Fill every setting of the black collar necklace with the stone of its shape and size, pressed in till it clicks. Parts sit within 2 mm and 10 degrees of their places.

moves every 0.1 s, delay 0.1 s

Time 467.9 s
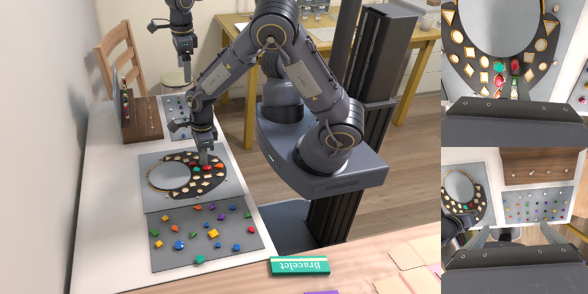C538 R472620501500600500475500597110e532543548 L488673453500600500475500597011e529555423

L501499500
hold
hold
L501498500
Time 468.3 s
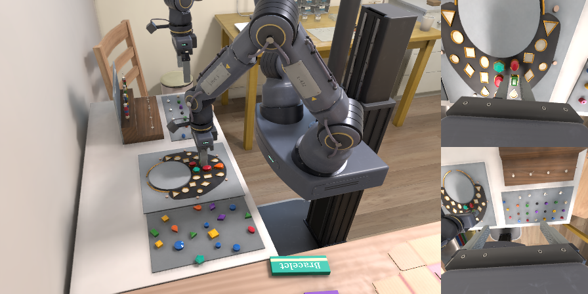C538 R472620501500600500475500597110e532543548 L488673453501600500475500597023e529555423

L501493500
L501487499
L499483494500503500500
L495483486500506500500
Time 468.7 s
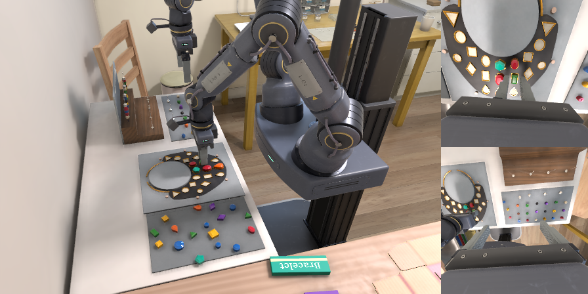C538 R472620501500600500475500597110e532543549 L488670452500600500476500597023e532553421

L489490473500511500500
L485496460500517500500
L482499452500520500500
L480499448500522500500
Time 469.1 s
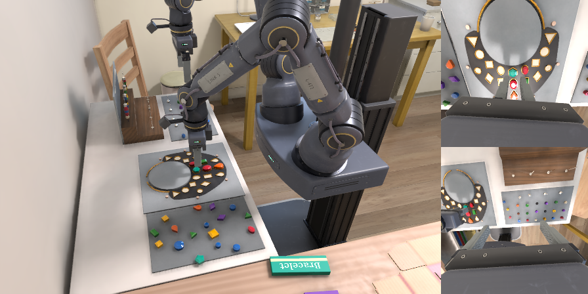C538 R472620501500600500475500597110e532543548 L482666439501600500496500600023e534555411

L480500447500523500500
L480500448500523500500
L479500448500523500500
L480500448499522501500
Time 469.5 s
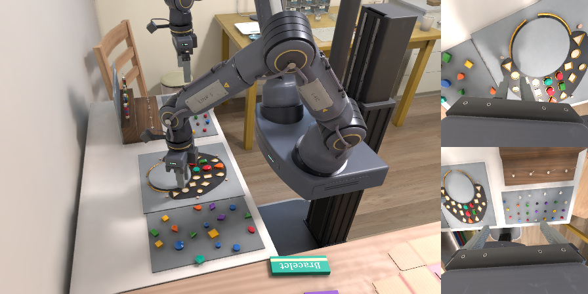C538 R472620501500600500475500597110e532543549 L473666416501600500530499596023e533561398

L480500447499523501500
L480501448500523500500
L482502454500520500500
L484502461499517501500
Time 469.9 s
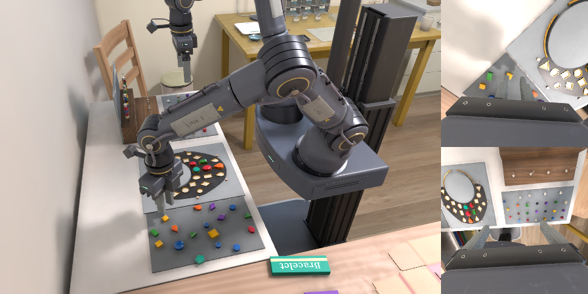C538 R472620501500600500475500597110e532543549 L464666393501600500559499581023e530569389

L490500475499512501500
L496500487500506500500
L499500495500502500500
hold
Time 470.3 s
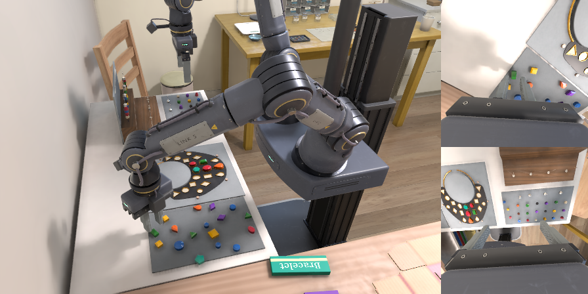C538 R472620501500600500475500597110e532543549 L460667383501600500571499571023e529572386

hold
hold
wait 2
L500499501
L500499502
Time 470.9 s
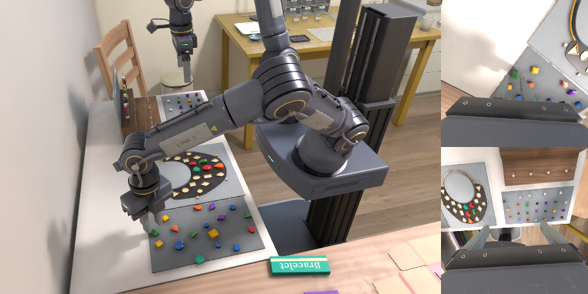C538 R472620501500600500475500597110e532543549 L460667383501600500571500571023e529572386

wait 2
L501499500
hold
L501500500
L501503500
L501506501
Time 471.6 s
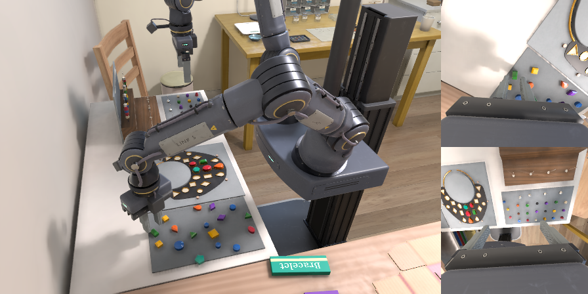C538 R472620501500600500475500597110e532543549 L459667384501600500571500571023e529573386

L501509501
L501510500
L501509500
L501507500
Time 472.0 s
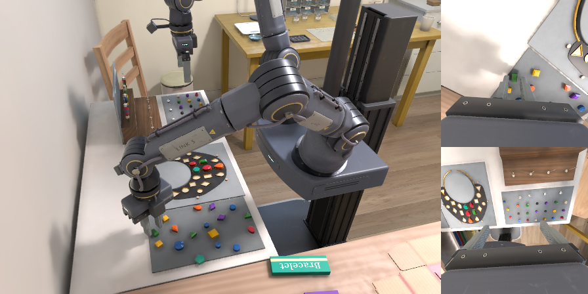C538 R472620501500600500475500597110e532543549 L460672384501600500571500571023e528574386

L501504501
L501502501
hold
L501500500
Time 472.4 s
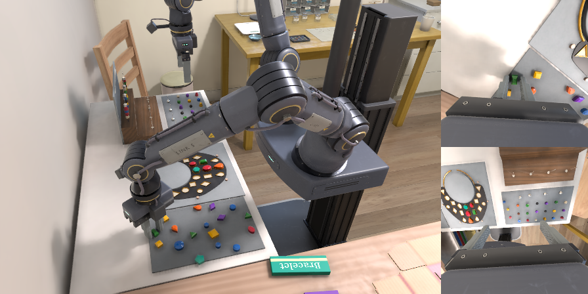C538 R472620501500600500475500597110e532543549 L460673384501600500571500571023e527575385

hold
hold
L501499500500500500477
hold
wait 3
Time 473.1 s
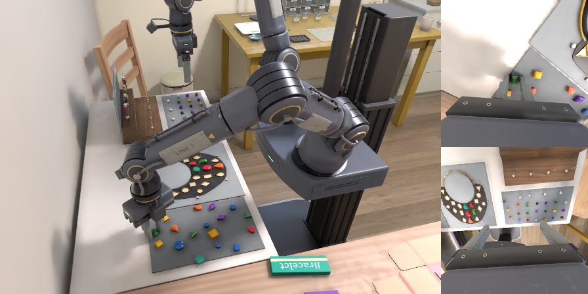C538 R472620501500600500475500597110e532543549 L460674384501600500571500571016e527575385

hold
hold
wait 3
L501493501
L501486502500499501500
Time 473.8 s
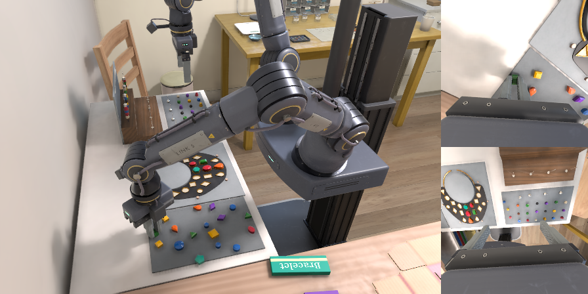C538 R472620501500600500475500597110e532543549 L460673384501600500571500571011e527575385

L504482506500497501500
L509482513500493500500e508488504
L516488526500486499500e509484508
L523496538500479500500
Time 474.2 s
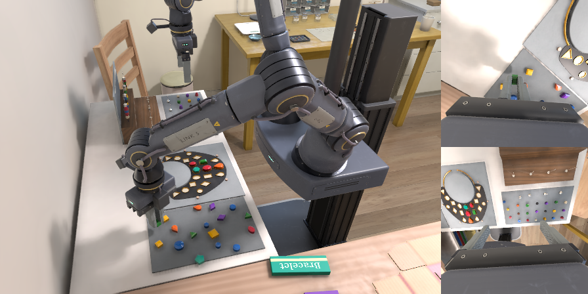C538 R472620501500600500475500597110e532543549 L462666388500600500565500576011e530570387

L529499547500474500500
L532499550500472500500
L531499551500472500500
L531499550501472500500
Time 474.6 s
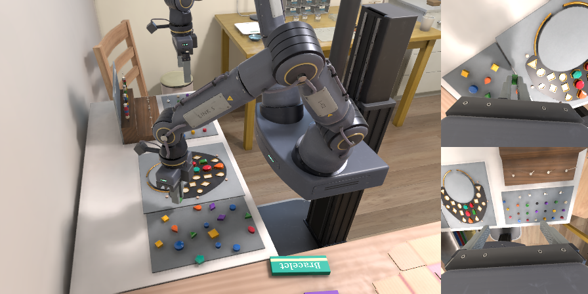C538 R472620501500600500475500597110e532543548 L475666408500600499531501595011e535560395

L531500550501471499500
L530501548500473499500
L526504542500476500500
L520507532501481500500
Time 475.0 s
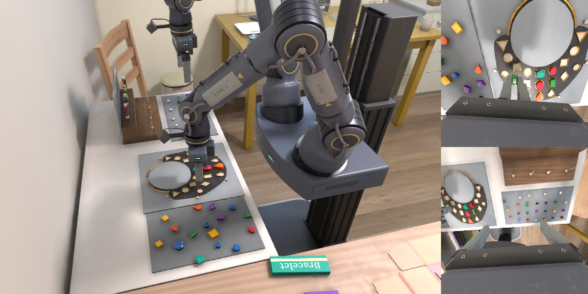C538 R472620501500600500475500597110e532543548 L488667430500600499490501599011e538553406

L513508520501489500500
L507509509500495500500
L502507503500498500500
L501505500
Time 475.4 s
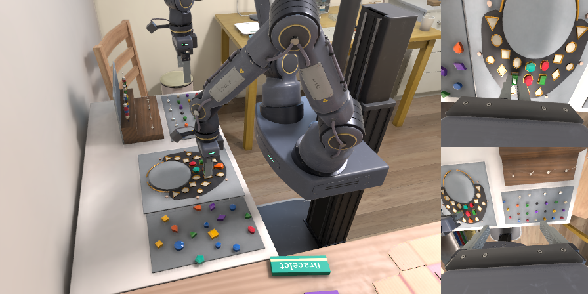C538 R472620501500600500475500597110e532543548 L492670437500600500475500597011e537552413

hold
hold
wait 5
L501501499
L501502499
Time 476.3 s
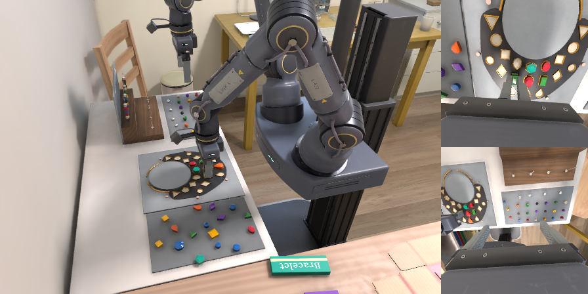C538 R472620501500600500475500597110e532543548 L492672437500600500475500597011e536552413

L501503500
L501503500
L501505500
L501508500
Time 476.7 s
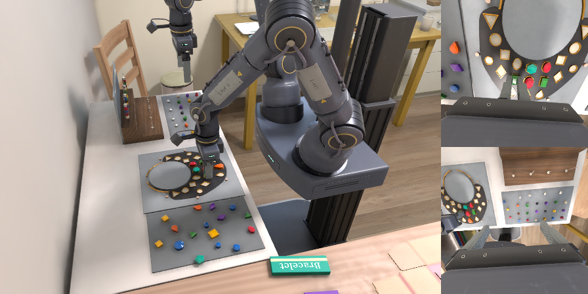C538 R472620501500600500475500597110e532543548 L492673437500600500475500597011e535553413

L501511500
L501514500
L501514500
hold
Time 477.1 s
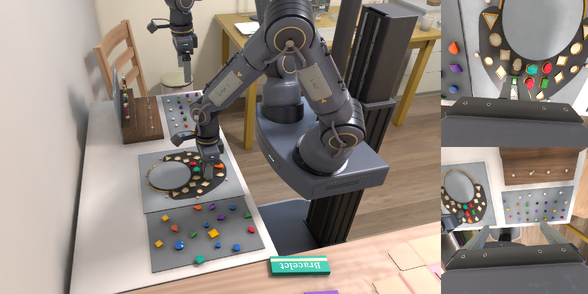C538 R472620501500600500475500597110e532543548 L492673436500600500475500597011e534553413

hold
L501506500500500500512
L501501500
L501499500
hold
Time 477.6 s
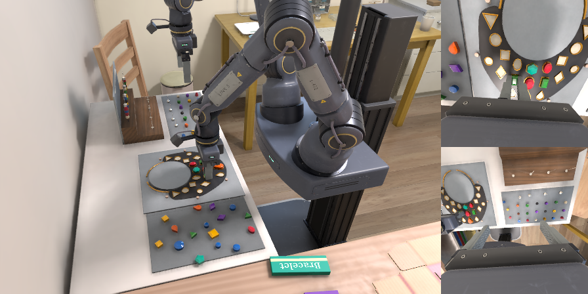C538 R472620501500600500475500597110e532543548 L492673436500600500475501597015e535553413

hold
L501498500
L501493500
L500488498
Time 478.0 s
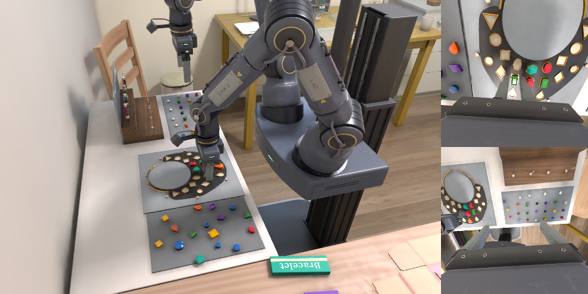C538 R472620501500600500475500597110e532543548 L492672436500600500475500597023e536552413

L499484491
L498483481
L494489463500501500500
L490496448500502500500
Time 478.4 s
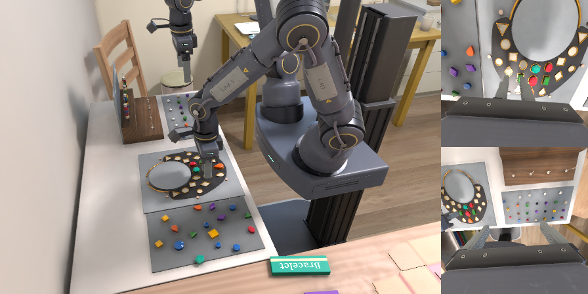C538 R472620501500600500475500597110e532543548 L490666428500600500476500597023e541551408

L490501443500502500500
L491502447500502500500
L494502464
L497501480
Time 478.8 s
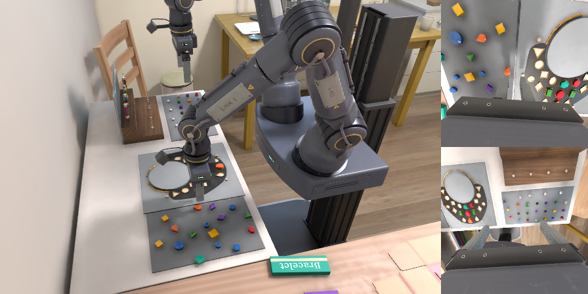C538 R472620501500600500475500597110e532543548 L487667407500600500478500598023e542553400

L499500493
hold
hold
hold
hold
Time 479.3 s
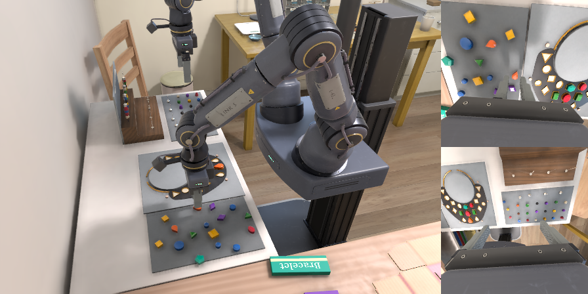C538 R472620501500600500475500597110e532543548 L486667404500600500478500598023e542554398

hold
L501500502
hold
hold
L501499500
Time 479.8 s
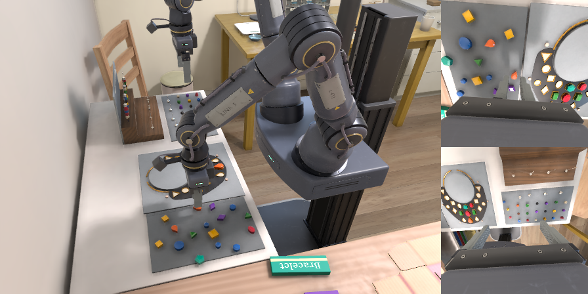C538 R472620501500600500475500597110e532543548 L486667405500600500478500598023e542554399

hold
L501500500
L501503500500501500500
L501507500
L500509500
L500509500
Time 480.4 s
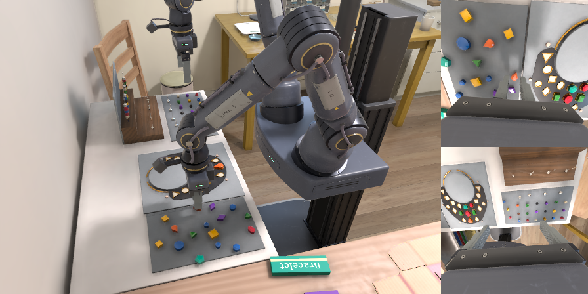C538 R472620501500600500475500597110e532543548 L486669404500600500479500598023e541555398

L501509500
L501507500
L501505500
hold
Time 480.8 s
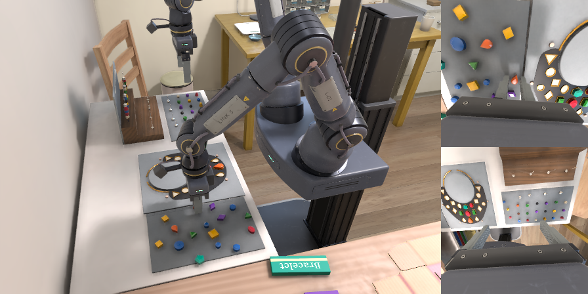C538 R472620501500600500475500597110e532543548 L486673404501600500479500598023e538557398

L501501501
hold
hold
hold
L500499500500501500477
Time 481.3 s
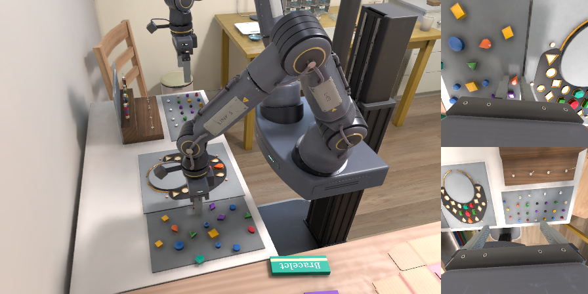C538 R472620501500600500475500597110e532543548 L486674405501600500479500598023e538557398

hold
L501499500
hold
hold
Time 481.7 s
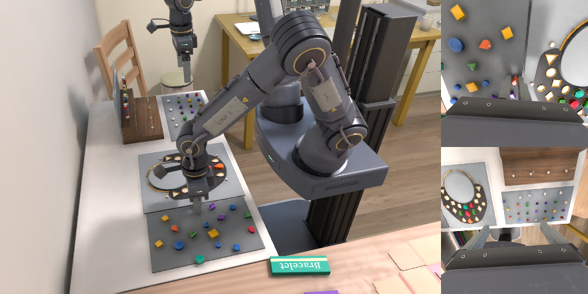C538 R472620501500600500475500597110e532543548 L486674404501600500480500598014e538557398

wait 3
L501493500
L501487502
L502483508500499500500
L504482516500497500500
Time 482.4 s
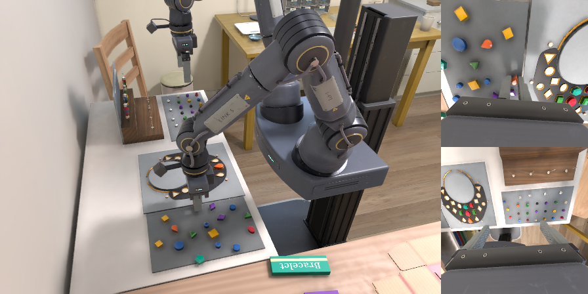C538 R472620501500600500475500597110e532543548 L486670405501600500480500598014e541555399

L508488531500494500500
L511496545500492500500
L512499555500491500500e496494521
L514499560501491500500
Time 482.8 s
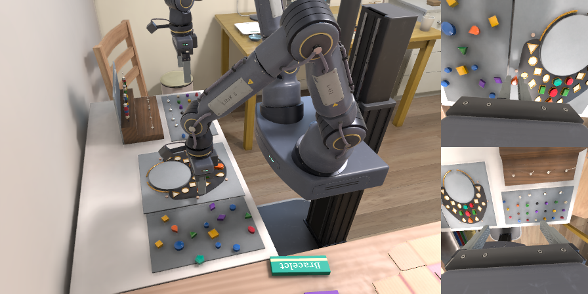C538 R472620501500600500475500597110e532543548 L489666420500600499470501595014e542551407

L514500561501490500500
L514502558500490500500
L513505552500492500500
L510507541501493500500
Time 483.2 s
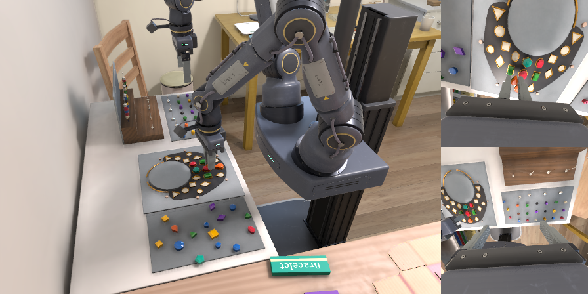C538 R472620501500600500475500597110e532543548 L495667446500600499457501590014e538549420

L506508524
L503509511501498500500
L501507502
L501505500
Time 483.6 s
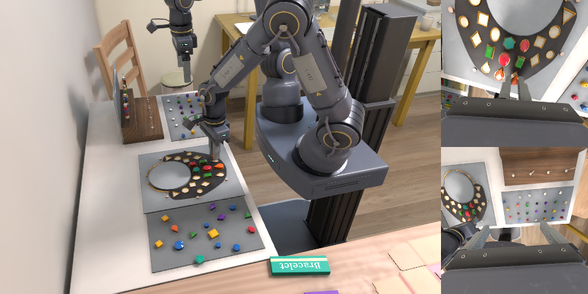C538 R472620501500600500475500597110e532543548 L497671455501600500452500588014e535551425

hold
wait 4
L501500499
hold
L501499499
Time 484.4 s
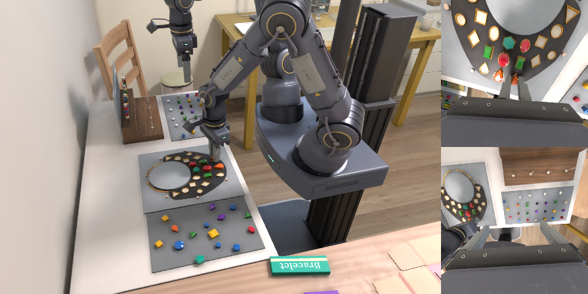C538 R472620501500600500475500597110e532543548 L497672455501600500452500588014e535551425

hold
hold
L501501500
L501502499500501500500
L501503499
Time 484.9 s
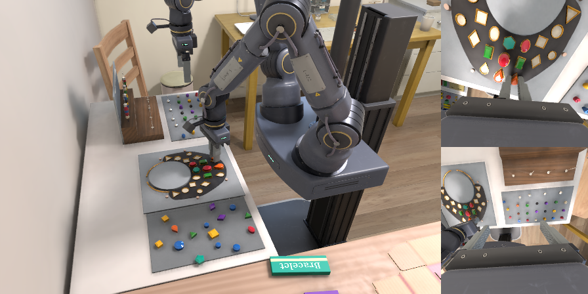C538 R472620501500600500475500597110e532543548 L497672455501600500453500588014e535551425

L501503500
L501505500
L501507500
L501510500
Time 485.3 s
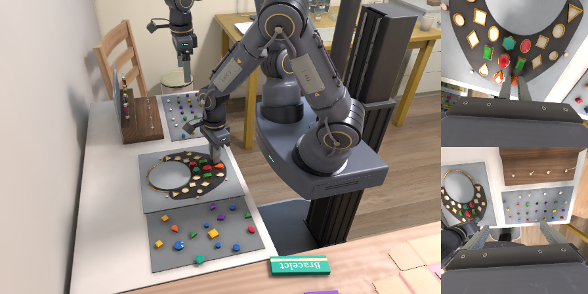C538 R472620501500600500475500597110e532543548 L497673455501600500453500588014e534551426

L501512500
L501513500
hold
hold
L501506499500500500510
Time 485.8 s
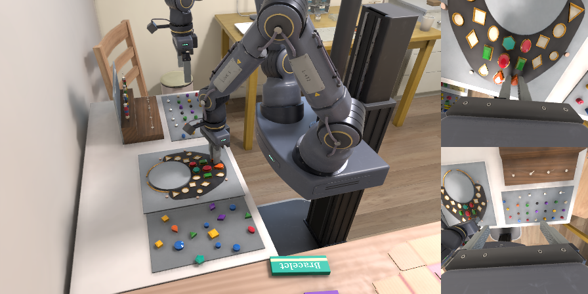C538 R472620501500600500475500597110e532543548 L497673455501600500453500588014e533552426

L501500499500500500506
L501499499
hold
hold
